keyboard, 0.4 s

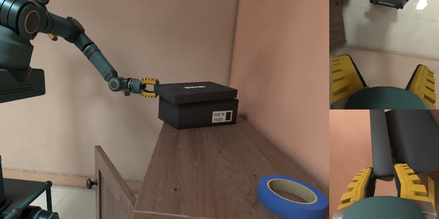R -37 97 946, 95 2 -31, 2 99 12, 33. L -624 -102 1096, 0 100 0, -100 0 9, 87. Camera 466, 1 20 98, 100 -5 0

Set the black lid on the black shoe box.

R> a4 f8 w9 k1 l1 x10 L> a69 w1
